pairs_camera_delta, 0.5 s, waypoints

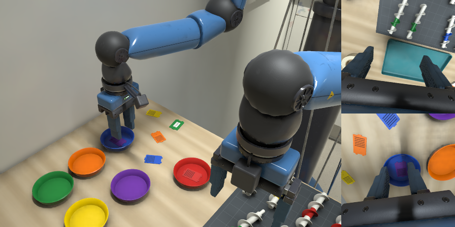R -122 38 825, 0 79 62, -60 49 -63, 38. L 119 140 506, -1 78 62, 80 38 -46, 94. Camera 1400, 1 -78 -62

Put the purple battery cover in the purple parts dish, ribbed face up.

R: position x=-18 y=+0 z=+15 rotation rx=+0.5 ry=+0.5 rz=+1.0 | L: position x=+0 y=+0 z=+0
